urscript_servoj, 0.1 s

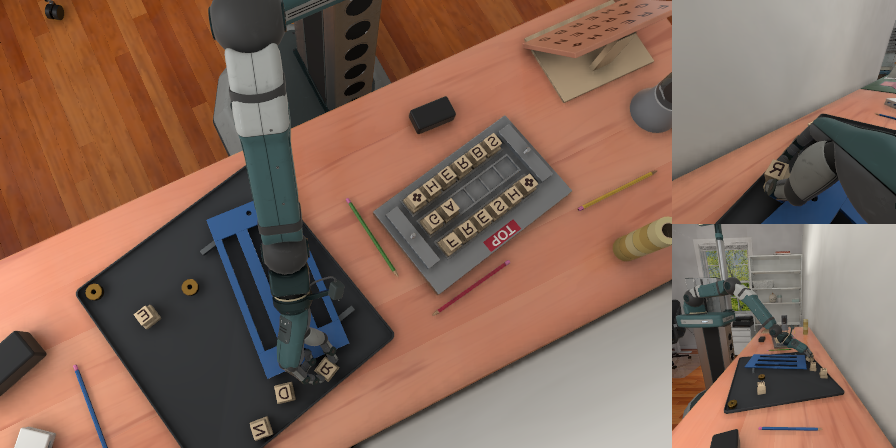R joints -71 74 66 -15 56, 278 753 796, -32 60 -73, 87 50 3, 14, tips 15 25 124, 15 64 125, 7 43 72. Torso joints 637. Base. Camera 258 768 1849, -10 -22 -97, -90 44 0
servoj([-1.2423, 1.2837, 1.1530, -0.2676, 0.9711])
rq_move(219)
set_thumb([0.015, 0.025, 0.124])
set_index([0.015, 0.064, 0.125])
set_middle([0.007, 0.043, 0.072])
set_torso([0.637])
set_base([0.000, 0.000, 0.0000])

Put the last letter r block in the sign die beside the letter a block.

servoj([-1.2437, 1.3005, 1.0934, -0.1645, 0.8716])
rq_move(226)
set_thumb([0.015, 0.027, 0.125])
set_index([0.015, 0.061, 0.125])
set_middle([0.006, 0.043, 0.072])
set_base([0.000, 0.000, 0.0003])
